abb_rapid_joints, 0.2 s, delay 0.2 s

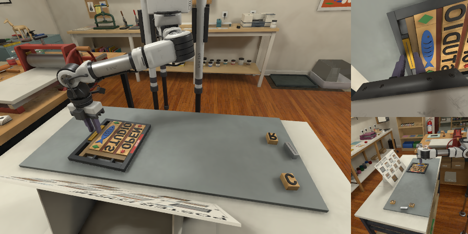R joints -23 95 99 97 86 81 -69, 721 -218 53, 0 0 -100, 8 100 1, 23. Torso joints 645. Base. Camera 1160 203 469, -79 -16 -59, -17 98 -4
MoveAbsJ [-23.4,94.8,98.5,97.1,86.4,81.2,-68.6], vmax, fine, tool0;
g_MoveTo 23.4;
Set_torso [645.0];
Set_base [0.0,0.0,0.0];

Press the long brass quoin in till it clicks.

MoveAbsJ [-23.5,94.2,99.2,97.1,87.0,80.6,-68.4], vmax, fine, tool0;
